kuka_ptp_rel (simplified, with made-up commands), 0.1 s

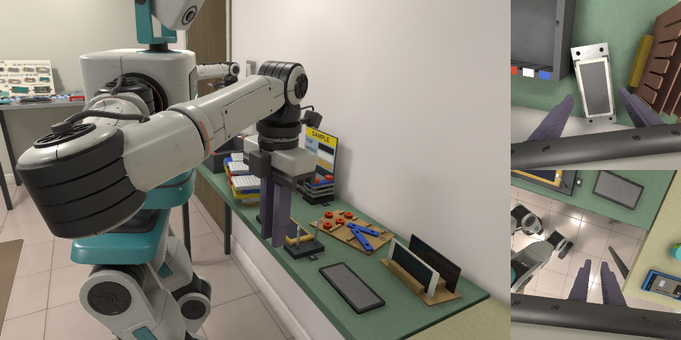R joints 93 85 -79 134 -79 100 20, 299 -336 176, 0 0 -100, 50 -87 0, 20. L joints 119 100 -114 63 84 -92 5, 253 744 95, 0 0 -100, -66 75 0, 90. Torso joints 346. Base. Camera 215 -836 500, 9 92 -37, 100 -9 2

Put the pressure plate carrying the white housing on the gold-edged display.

L: PTP_REL {A1 -0.84, A2 -0.12, A3 -1.75, A4 -0.21, A5 1.34, A6 2.21, A7 0.23}
